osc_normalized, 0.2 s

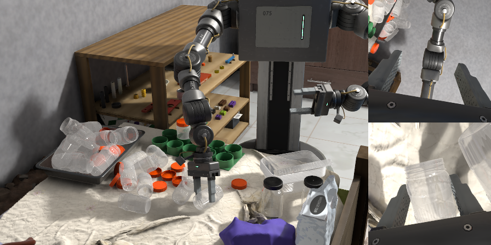R 749 -225 31, 42 11 -90, -53 -78 -34, 56. L 468 54 268, 26 -97 0, 28 8 96, 76. Base. Camera 1983 2 923, -88 -20 -44, -20 98 -5

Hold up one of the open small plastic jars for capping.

[-0.004, 0.001, 0.005, 0.000, 0.000, 0.013, 0.17, 0.000, 0.000, 0.000, 0.000, 0.000, 0.000, -0.37, 0.000, 0.000, 0.000]
